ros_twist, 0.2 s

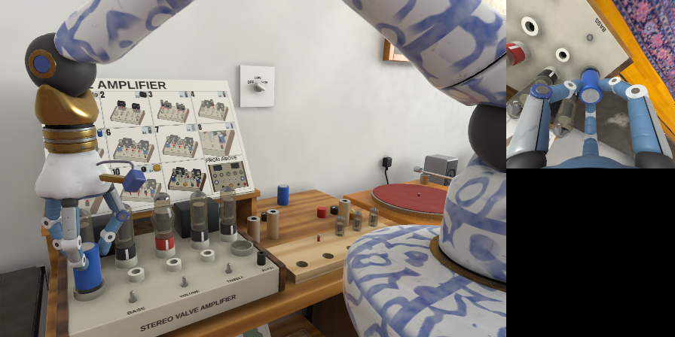R 387 459 922, 1 1 -100, -26 96 1, 28, tips 0 -22 145, 19 11 146, -19 11 146. Base. Camera -84 456 1151, 84 -48 -25, -49 -87 1

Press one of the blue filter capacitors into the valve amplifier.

twist: {linear: {x: -0.001, y: -0.001, z: -0.021}, angular: {x: 0.00, y: 0.00, z: 0.00}}
gripper: {position: 0.013}
thumb: {thumb_x: 0.000, thumb_y: 0.000, thumb_z: 0.000}
index: {index_x: 0.000, index_y: 0.000, index_z: 0.000}
middle: {middle_x: 0.000, middle_y: 0.000, middle_z: 0.000}
cmd_vel: {linear: {x: 0.000, y: 0.000}, angular: {z: 0.00}}
